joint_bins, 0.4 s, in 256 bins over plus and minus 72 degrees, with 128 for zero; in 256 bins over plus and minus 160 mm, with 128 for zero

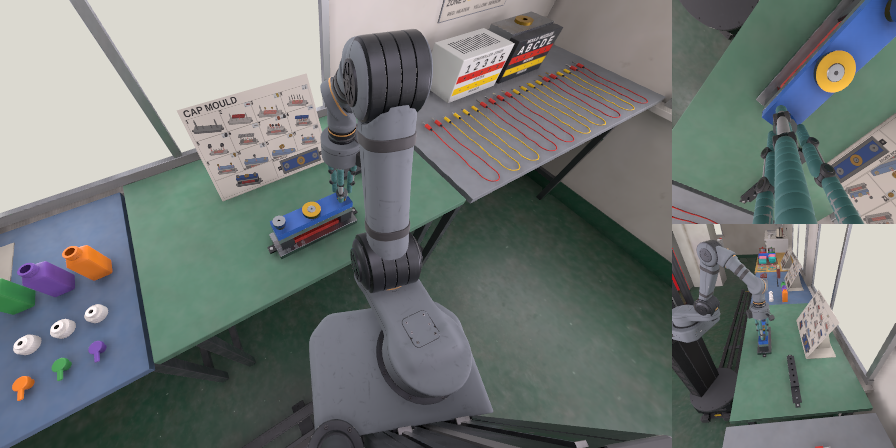R joints -16 9 16 117 -16 54 156, 514 75 135, -1 -1 -100, -29 96 -1, 33. Torso joints 723. Base. Head -8 57. Camera 9 159 743, 54 -7 -84, -13 -99 0

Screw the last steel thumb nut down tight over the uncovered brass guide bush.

136 116 128 129 128 128 75 86 128 128 128 128 128 128
